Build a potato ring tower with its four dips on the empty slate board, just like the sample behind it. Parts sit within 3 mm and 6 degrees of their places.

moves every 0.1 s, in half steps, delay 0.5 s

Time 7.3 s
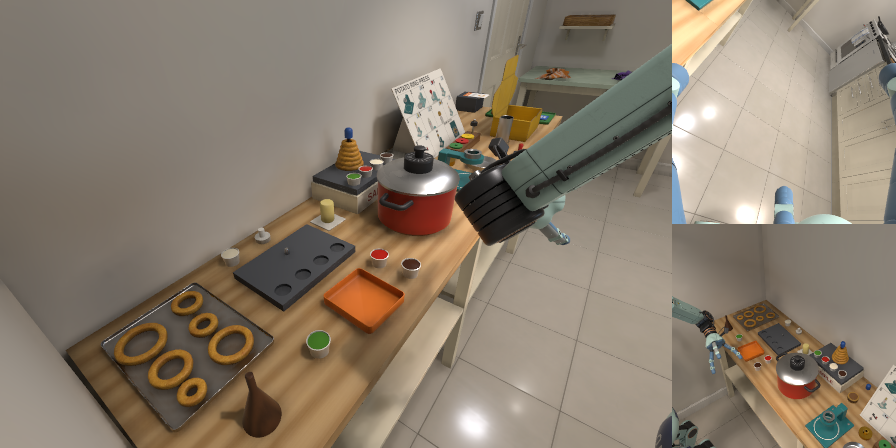C533 R585574382563535569577479440142t500418647i571541647m429541647e604491316

hold
R500496500
R500482500e500482500
R498466499e498464501
R498452501e500452500
R498446501500500500500e505450497
R500450500e502452499
R500456500e498454501
R498458501e495454503
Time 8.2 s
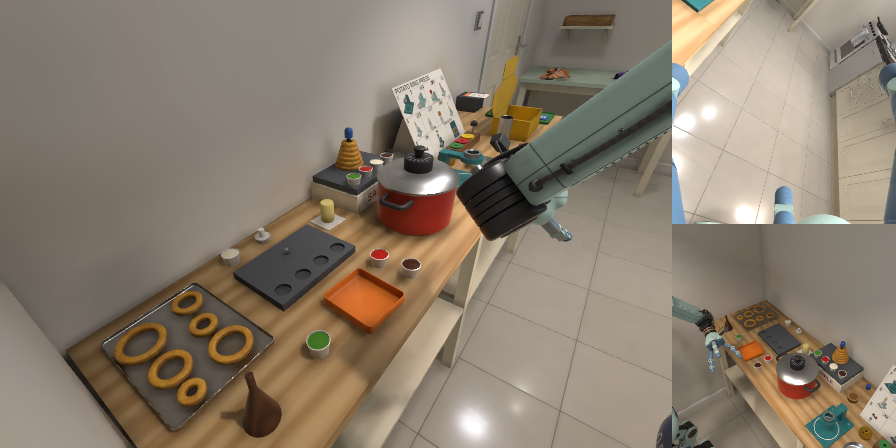C533 R585571382563535569577479440142t500418647i571541647m429541647e605490315

R498462501e493454502
R500464500e491454504
R500474500e486456505
R502486499e484464506
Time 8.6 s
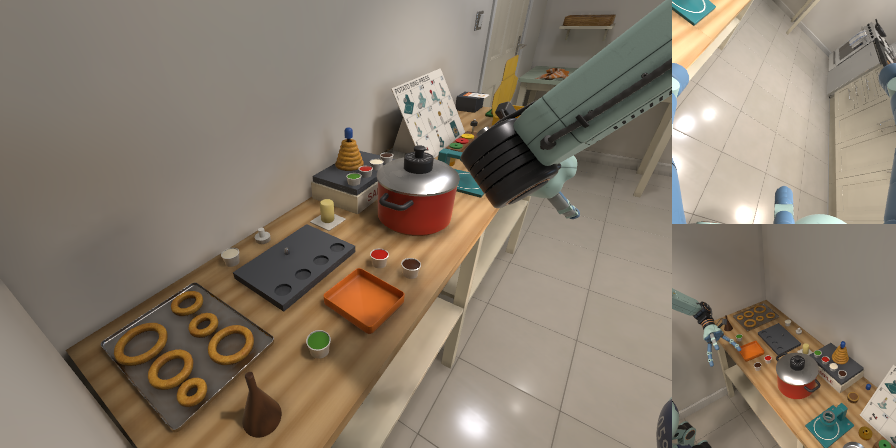C533 R584558382563535569577480440142t500418647i571541647m429541647e605477315

R502498499
hold
hold
hold
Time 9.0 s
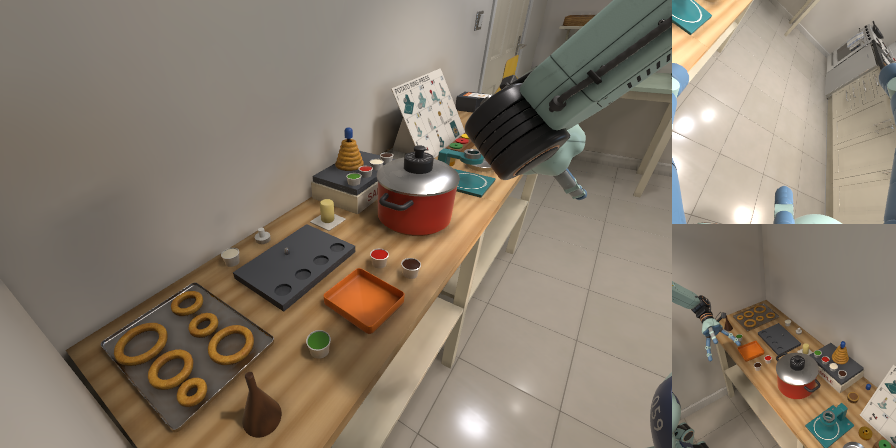C533 R584551382563535569577480440142t500418647i571541647m429541647e603467316

hold
B503499498
B513498491
B528495480
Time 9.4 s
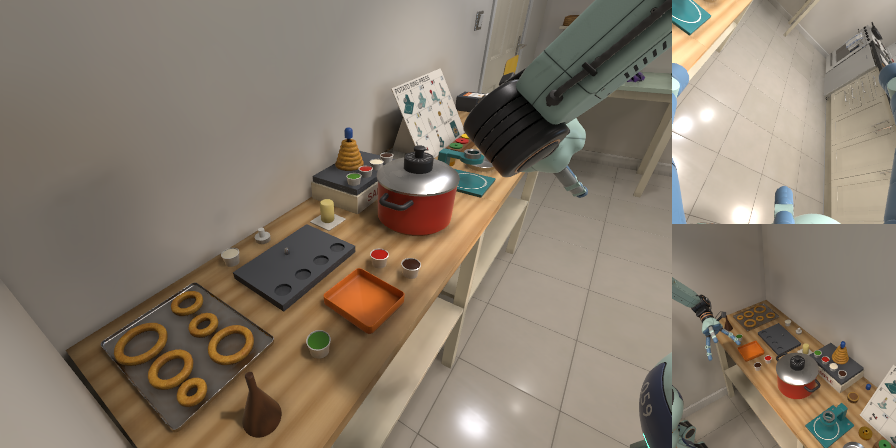C533 R585551382563535569577479440142t500418647i571541647m429541647e601465317

B542491470
B551489463
B555488460
B556488459
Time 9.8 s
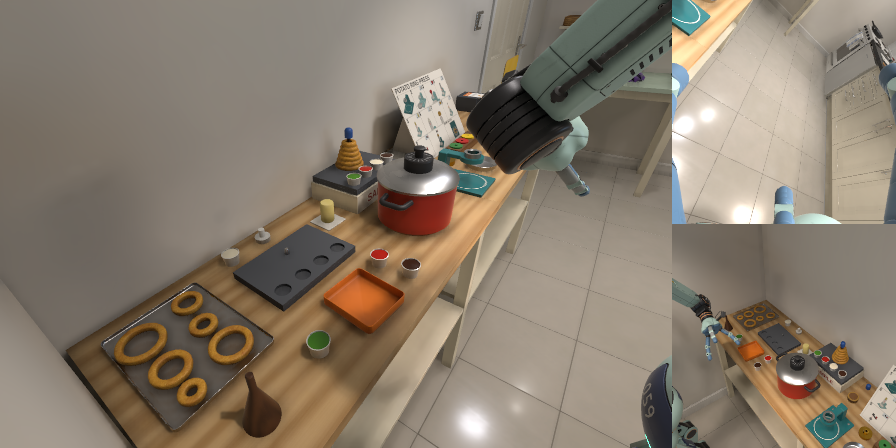C533 R585550383564535569577480439142t500418647i571541647m429541647e600465318

B550489464
B540491471
B526494480
B511498491
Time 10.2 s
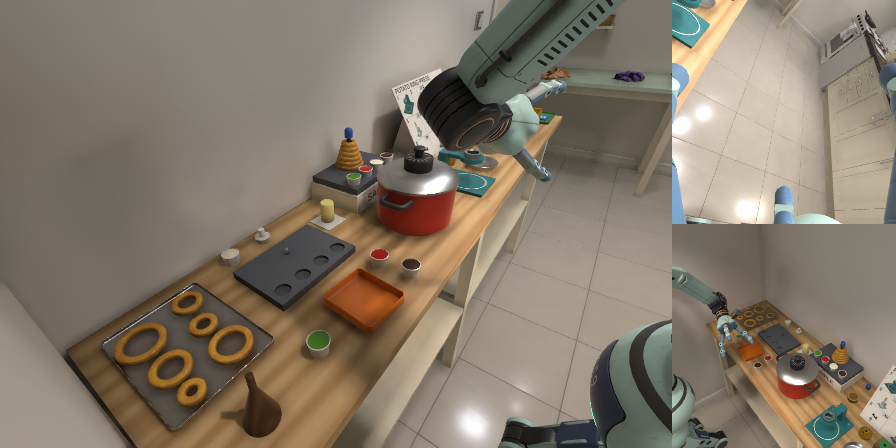C533 R577550399569535563571480433142t500418647i571541647m429541647e590465329

hold
hold
hold
hold
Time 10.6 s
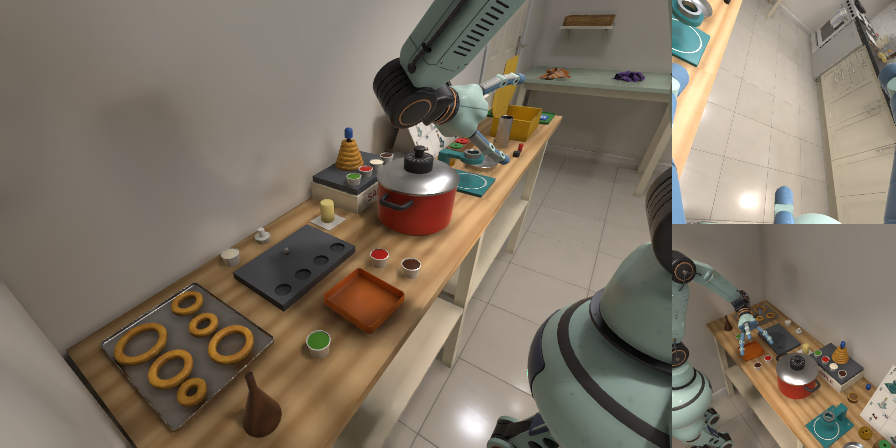C533 R570551419576535555563479426142t500418647i571541647m429541647e574465350

hold
hold
hold
R477506492501500511500t500511500i491495500m509495500
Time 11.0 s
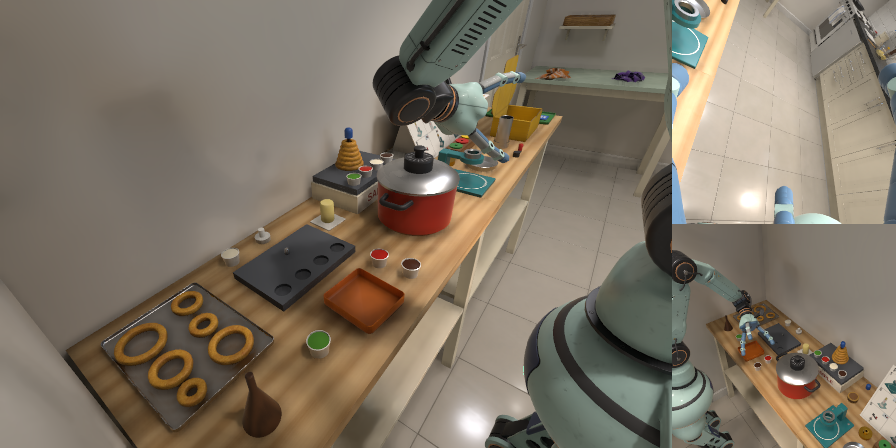C533 R571550417576535555563480425142t500418647i571541647m429541647e574465350

R451514482502502521500t500512500i490494500m510494500
R430518475502504532500t500511500i490495500m509495500
R419522471501508540500t500504501i498499501m502499501
R413524470501516548500t500510502i484491502m516491502
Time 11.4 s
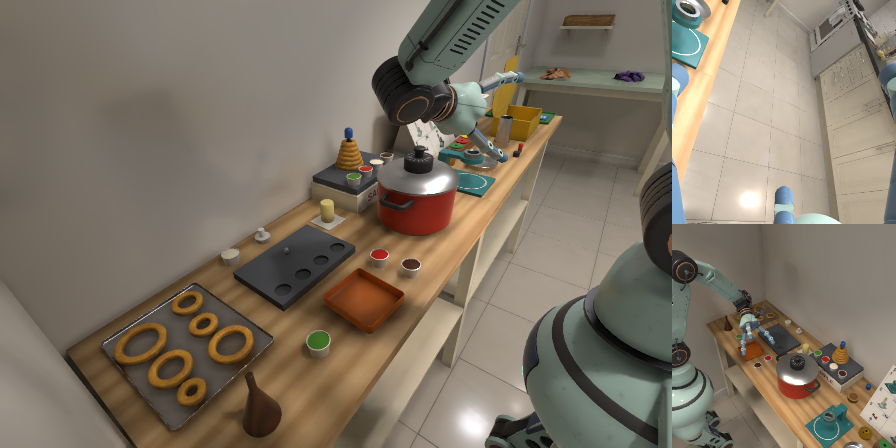C533 R570550418576535555563479425142t500418647i571541647m429541647e574465350

R407526468500522552500t500498499i498498499m503498499
R409526471498526553500t500499498i500500498m500500498
R410526471496530553500t500498499i501500499m499501499
R414524472494534550500i503502499m497502499
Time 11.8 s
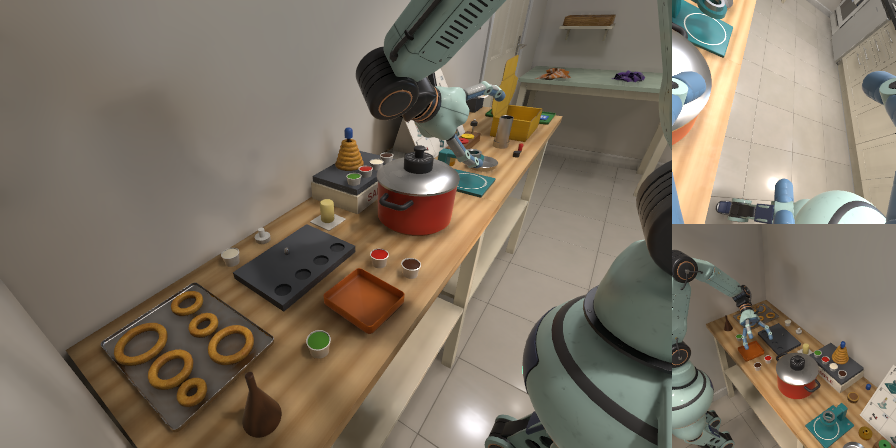C533 R556555413568550553564495423123t500431647i560535647m439535647e572465348

R418522473493536548500t500501500
R422522474491538547500
R424522475490540545500
R426522475489542540500
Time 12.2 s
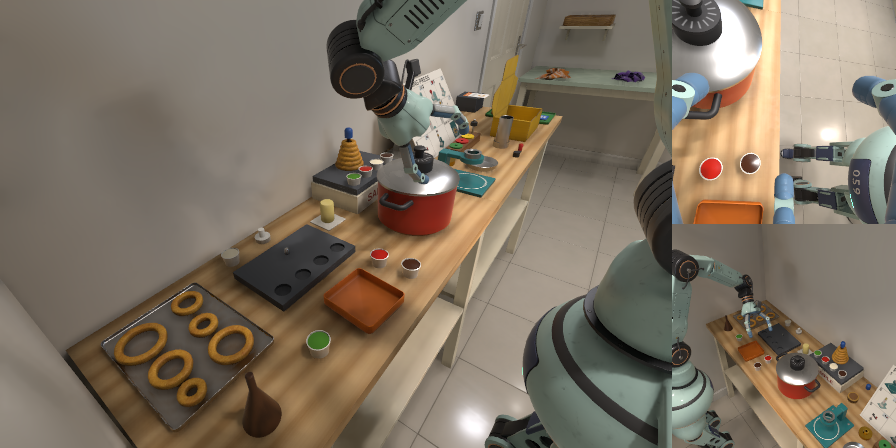C533 R537561406553574541546516412116t500432647i557533647m443533647e569466348

R426522475487542538500
R426522475486544538500
R426522475484548535500
R427522478481548532500
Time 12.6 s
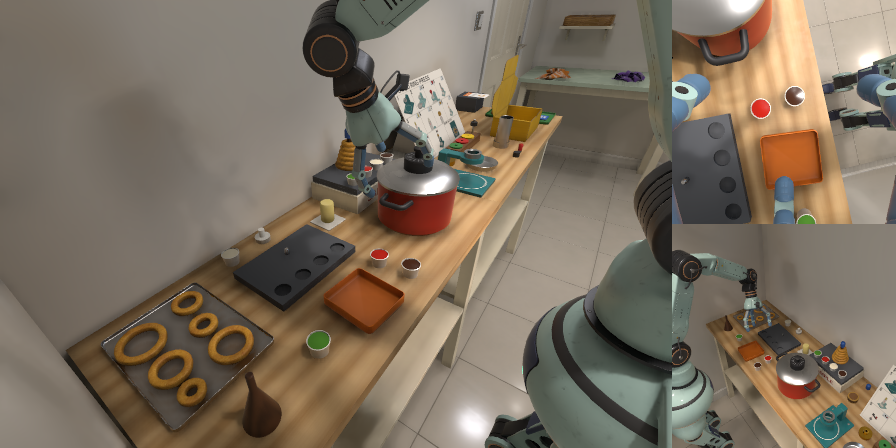C533 R521566400537589526517521404117t500433647i558533647m443533647e567467350

R425524477479550532500
R427522478480550528500
R428522476479550525500
R426524475477550523500
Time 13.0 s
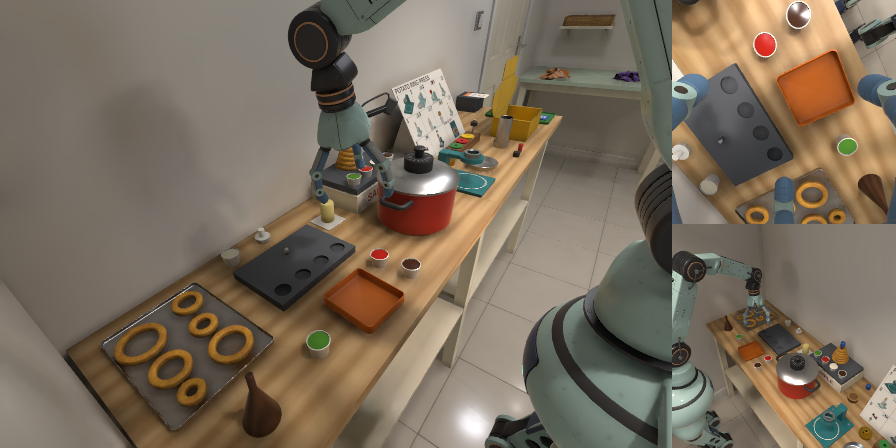C533 R504571394517598509480512403118t500433647i558533646m442533646e564469352

R428524476476550520500
R426526475474552520500
R426526475474552518500
R422524474473552515500
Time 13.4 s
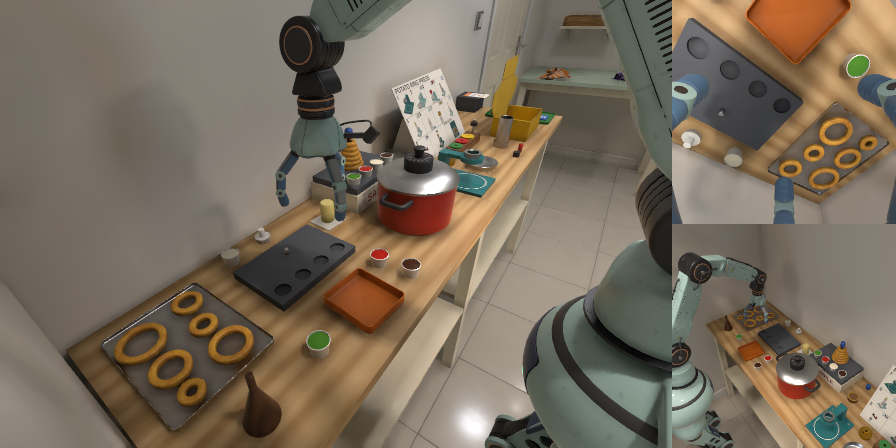C533 R487576388496600493446492417118t500433647i558533646m442533646e559473355

R422524474471550515500
R420528474470550512500
R418528473470552510500
R417528471470552510500
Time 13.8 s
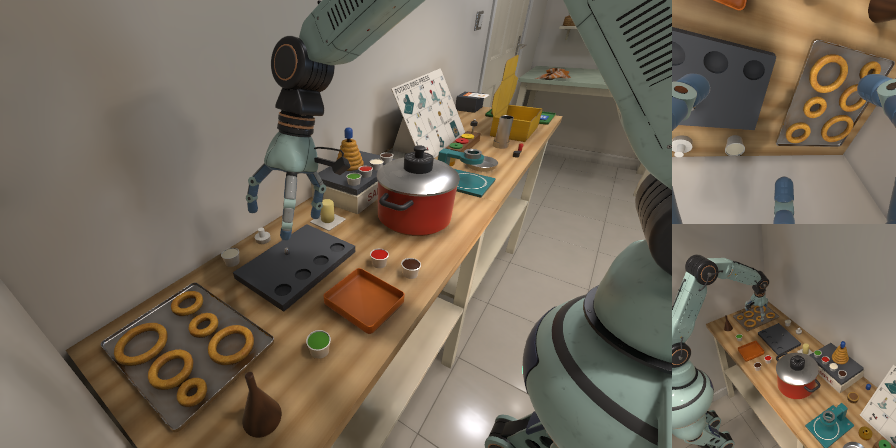C533 R471581382477595480422470445118t500433647i558533646m442533646e553477358

R415528470468550510500
R410530467466548509500
R404532465466548509500
R404532465469546508500
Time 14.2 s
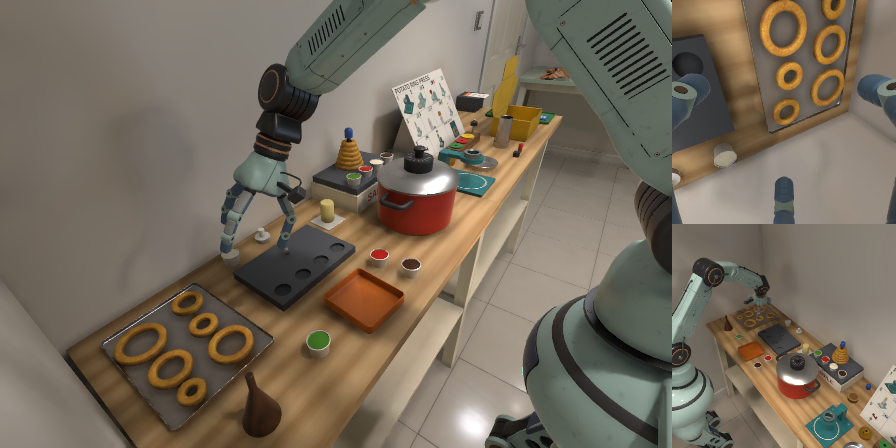C533 R451587375458587473411454491118t500433647i558533646m442533646e544485361

R401534467469544508500
R401532467471540509500
R406534466473536509500
R417534471476530510500
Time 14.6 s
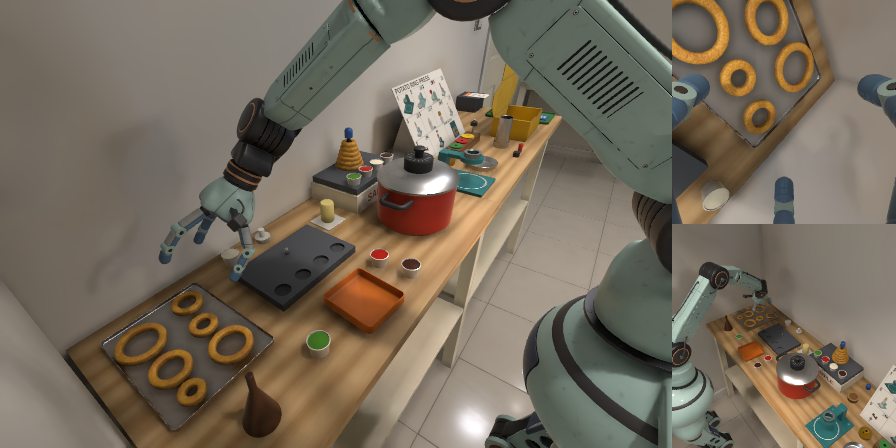C533 R431593368443577471419453534118t500433647i558533646m442533646e534494360

R430534476481522507500
R451534482488512505500
R473532493497506503500
R488520499
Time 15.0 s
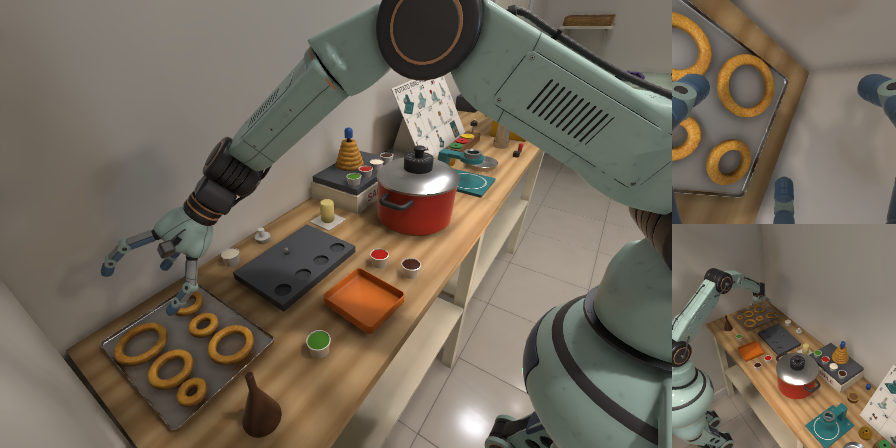C533 R410600360431568474436460566118t500433647i558533646m442533646e523508357

hold
R498500499
hold
R500504500
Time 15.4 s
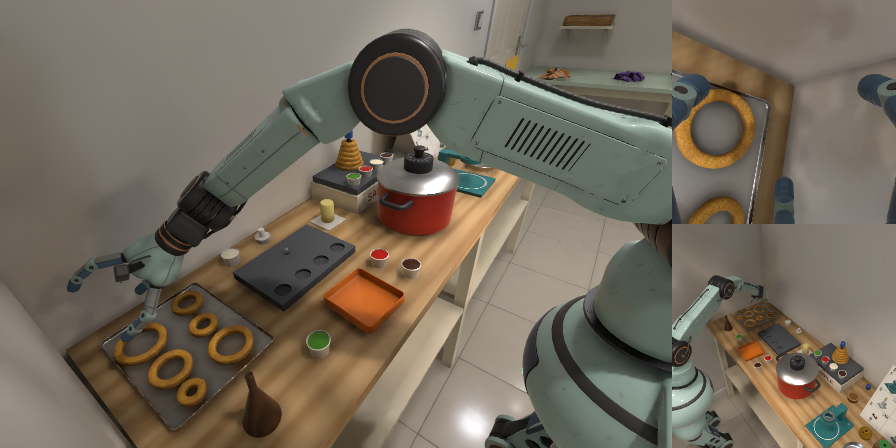C533 R399607356427563476445465575118t500433647i558533646m442533646e517520355

R499522496
R498540491
R496550491
R498548493
R499542498
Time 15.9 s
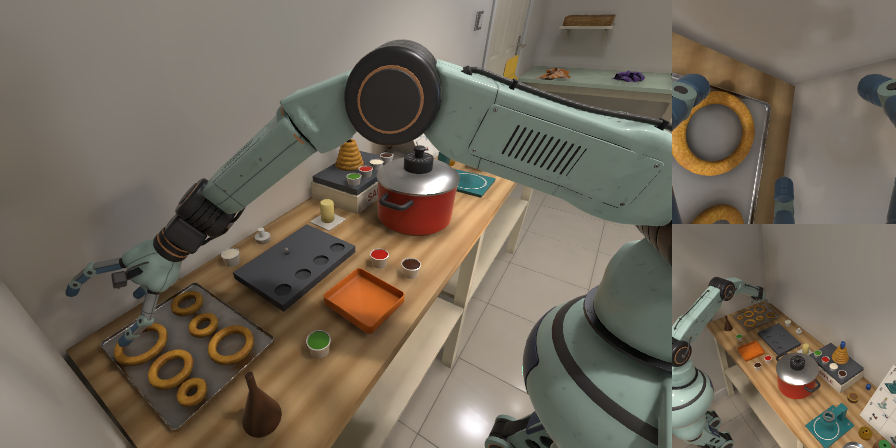C533 R398608356426563476445464575118t500433647i558533646m442533646e516521354

R500532500
R500518500
R500506500
R500500500
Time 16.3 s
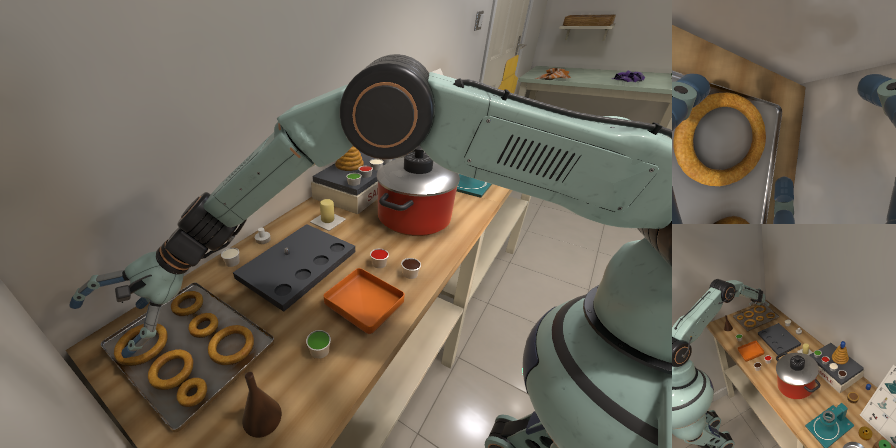C533 R398617355426563476445464575118t500433647i558533646m442533646e514528354

hold
hold
R500502500
R499506502
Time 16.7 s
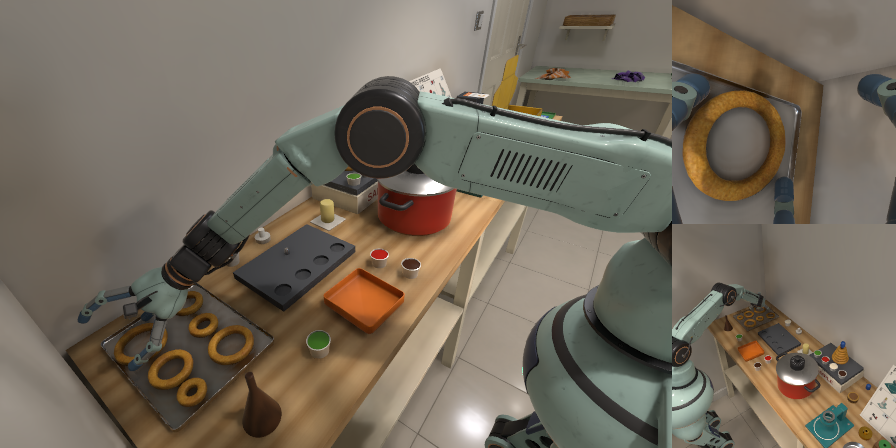C533 R398622354426563476445464575118t500433647i558533646m442533646e513531354

R499508502
R500506500
R500506500
R500508500
R500508500
R500500500
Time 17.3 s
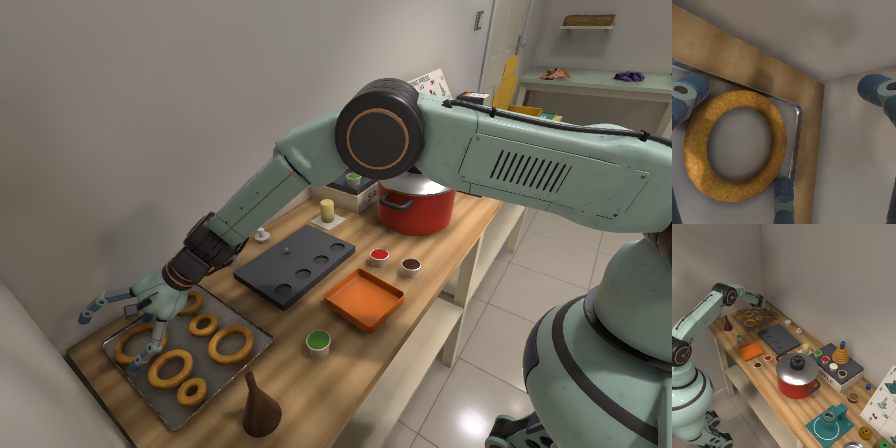C533 R398623355426563476445464575118t500433647i558533646m442533646e513532354

Rm497499500
hold
hold
Rm498499500
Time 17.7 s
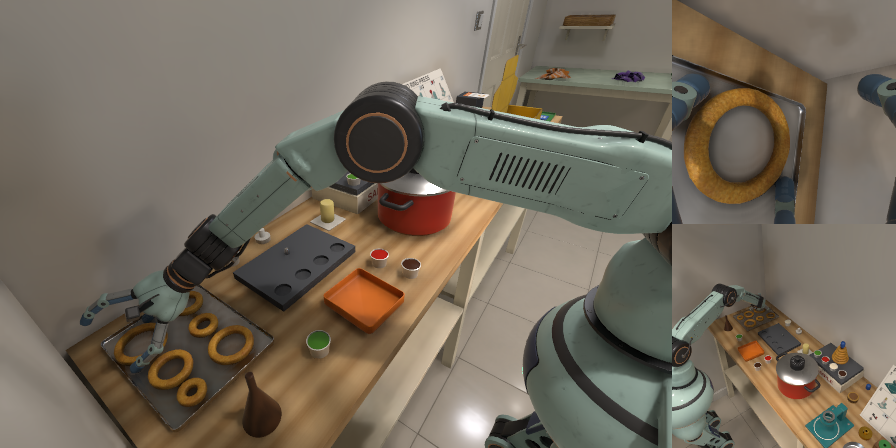C533 R398624355426563476445464575117t500433647i558533646m443534646e513533354

hold
Rt500503500i498499500m501497500
R501504498t500512500i489494500m510493500
R501506498t500512500
R501506498t500509500i491495500m504497500
R500506500t500494500m499500500
R500506500t500497500i497498500m504495500
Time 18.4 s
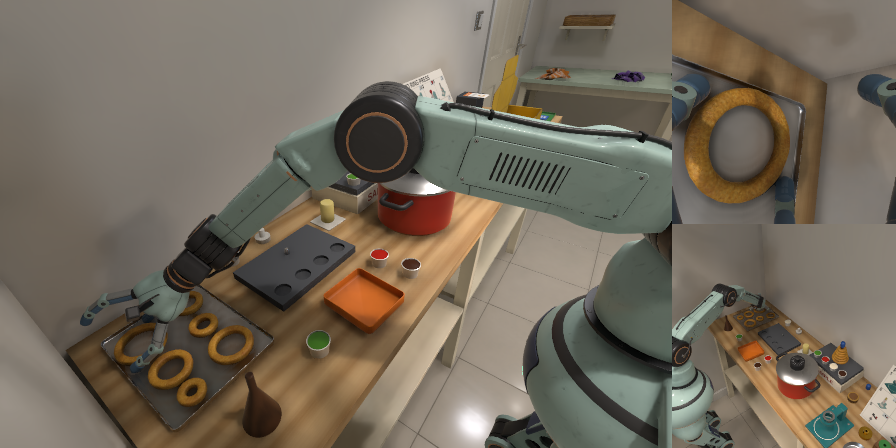C533 R398624355426563476445464575117t500433647i558533646m443534647e513532354

R498508499t500501500i494497500m508492500
R498508499i495497500m506493500
Rt500508500i492495500m509491500
hold
